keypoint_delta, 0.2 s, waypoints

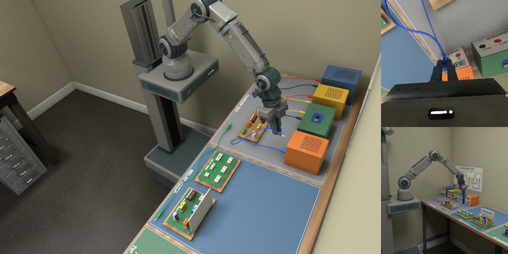R 233 815 796, 16 96 -21, 79 0 61, 10. Camera 948, -9 68 72, 99 13 0

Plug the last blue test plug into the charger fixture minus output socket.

R527514551519500514497500508
